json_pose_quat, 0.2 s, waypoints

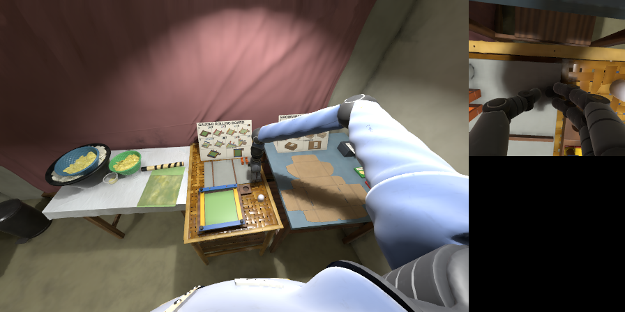R 776 -255 42, 0 -1 -100, -100 1 0, 20, tips 0 -22 177, 15 21 178, -15 20 178. Base. Camera 139 -19 937, 69 -11 -72, -16 -99 0
{"arm": {"position": [0.776, -0.255, 0.042], "rotation": [0.001, 0.702, -0.712, 0.002], "gripper": 0.020, "thumb": [0.000, -0.022, 0.177], "index": [0.015, 0.021, 0.178], "middle": [-0.015, 0.020, 0.178]}, "base": [0.000, 0.000, 0.000]}

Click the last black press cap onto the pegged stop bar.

{"arm": {"position": [0.775, -0.256, 0.033]}}
